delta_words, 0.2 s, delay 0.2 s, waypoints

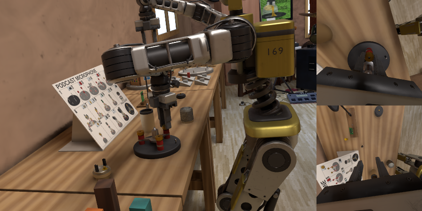R -51 110 1405, 0 100 6, 100 0 -9, 37. L -22 365 999, 0 100 0, 57 0 -82, 24. Base. Camera 1256, -4 28 96, 99 13 0

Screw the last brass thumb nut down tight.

R up 1 near 1 L right 0 cw 6 close 7 B500500500
